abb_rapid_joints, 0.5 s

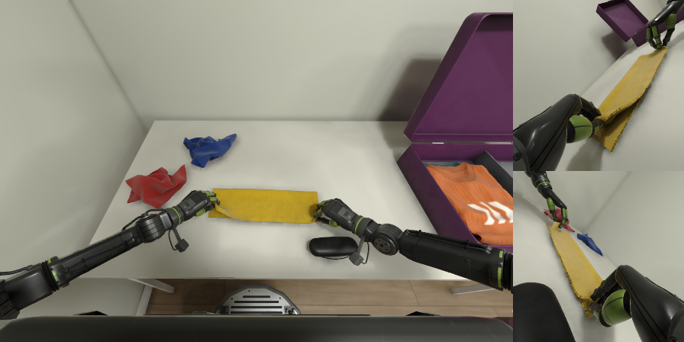R joints 31 67 -84 102 70 16 -16, 399 -220 29, 36 31 -88, 64 61 47, 0, tips 17 32 124, 21 49 125, 3 46 125, -12 47 121, -28 49 109. L joints 15 54 -56 102 3 -3 43, 429 163 31, 34 -31 -89, -67 58 -46, 0, tips 17 -57 121, 21 -70 127, 4 -61 123, -13 -60 122, -27 -62 109. Torso joints 474. Base. Head 0 52. Camera 97 0 676, 62 0 -79, 0 -100 0
T_ROB_R: MoveAbsJ [31.0,66.9,-83.5,101.6,69.6,15.8,-16.3], vmax, fine, tool0;
T_ROB_R: g_MoveTo 0.0;
T_ROB_R: Set_thumb [17.0,32.5,123.7];
T_ROB_R: Set_index [21.2,49.0,125.2];
T_ROB_R: Set_middle [2.6,45.6,124.9];
T_ROB_R: Set_ring [-12.3,46.9,121.2];
T_ROB_R: Set_little [-27.9,49.2,109.3];
T_ROB_L: MoveAbsJ [14.6,54.5,-56.2,101.5,3.1,-3.0,43.4], vmax, fine, tool0;
T_ROB_L: g_MoveTo 0.0;
T_ROB_L: Set_thumb [17.3,-56.7,121.2];
T_ROB_L: Set_index [20.7,-69.9,126.5];
T_ROB_L: Set_middle [3.6,-61.3,123.1];
T_ROB_L: Set_ring [-12.9,-59.7,121.6];
T_ROB_L: Set_little [-27.5,-62.4,109.5];
Set_torso [473.9];
Set_base [0.0,0.0,0.0];
Set_head [0.1,51.9];

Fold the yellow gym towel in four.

T_ROB_R: MoveAbsJ [31.0,67.1,-83.5,101.8,69.6,15.7,-16.3], vmax, fine, tool0;
T_ROB_R: g_MoveTo 29.5;
T_ROB_R: Set_thumb [14.9,25.3,124.8];
T_ROB_R: Set_index [21.2,69.5,125.3];
T_ROB_R: Set_middle [3.9,68.1,125.3];
T_ROB_R: Set_ring [-12.9,66.2,121.5];
T_ROB_R: Set_little [-28.1,69.6,109.5];
T_ROB_L: g_MoveTo 29.7;
T_ROB_L: Set_thumb [14.7,-22.3,123.6];
T_ROB_L: Set_index [21.2,-67.4,125.2];
T_ROB_L: Set_middle [4.0,-67.9,125.5];
T_ROB_L: Set_ring [-12.9,-67.4,121.6];
T_ROB_L: Set_little [-27.5,-69.2,109.5];
Set_base [-0.1,0.1,0.0];
Set_head [-0.1,52.0];
